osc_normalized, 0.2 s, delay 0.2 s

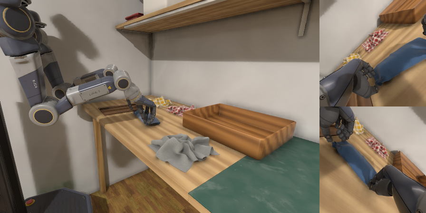R 517 -181 789, 4 1 -100, 97 25 4, 0, tips 13 46 124, 22 50 126, 3 52 126, -13 47 121, -28 49 109. L 537 22 802, 4 -1 -100, -100 3 -4, 28, tips 15 -25 124, 21 -68 125, 4 -69 126, -12 -69 122, -28 -71 109. Base. Camera 226 -893 1070, 44 86 -27, 89 -46 1

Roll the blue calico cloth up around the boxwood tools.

[0.000, 0.000, 0.000, 0.000, 0.000, 0.000, 1.00, 0.000, 0.000, 0.000, 0.000, 0.000, 0.000, 0.000, 0.000, 0.000, 0.000, 0.000, 0.000, 0.000, 0.000, 0.000, 0.011, 0.005, -0.020, 0.000, 0.000, 0.000, 0.41, 0.000, 0.000, 0.000, 0.000, 0.000, 0.000, 0.000, 0.000, 0.000, 0.000, 0.000, 0.000, 0.000, 0.000, 0.000, 0.000, 0.000, 0.000]
